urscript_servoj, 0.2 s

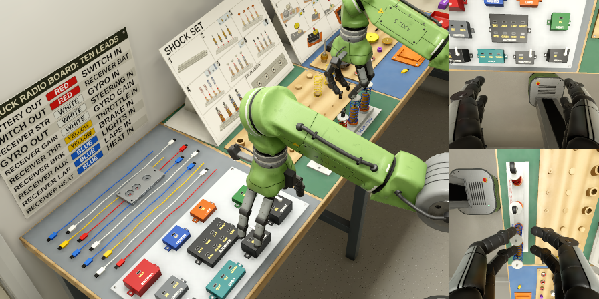R joints -8 7 41 66 114 154 122, 539 -131 140, -1 0 -100, 100 2 -1, 22, tips 19 -19 146, 18 19 147, -18 18 146, -18 -19 147. L joints 16 -14 65 64 115 154 -171, 471 311 152, 0 0 -100, 0 -100 0, 126, tips 18 74 147, 18 -74 147, -18 -74 147, -18 74 147. Torso joints 817. Base. Camera 117 815 910, 49 -54 -69, -79 -61 -8
servoj([-0.1430, 0.1280, 0.7201, 1.1593, 1.9970, 2.6952, 2.1221]) # right
rq_move(210) # right
set_thumb([0.019, -0.019, 0.146]) # right
set_index([0.018, 0.019, 0.147]) # right
set_middle([-0.018, 0.018, 0.146]) # right
set_ring([-0.018, -0.019, 0.147]) # right
servoj([0.2837, -0.2425, 1.1395, 1.1131, 2.0080, 2.6850, -2.9894]) # left
rq_move(0) # left
set_thumb([0.018, 0.074, 0.147]) # left
set_index([0.018, -0.074, 0.147]) # left
set_middle([-0.018, -0.074, 0.147]) # left
set_ring([-0.018, 0.074, 0.147]) # left
set_torso([0.817])
set_base([0.000, 0.000, 0.0000])

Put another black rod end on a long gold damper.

servoj([-0.0976, 0.1684, 0.7204, 1.0683, 2.1175, 2.5491, 1.6743]) # right
servoj([0.2842, -0.2457, 1.1421, 1.1143, 2.0071, 2.6860, -2.9908]) # left
set_base([0.000, 0.000, -0.0001])
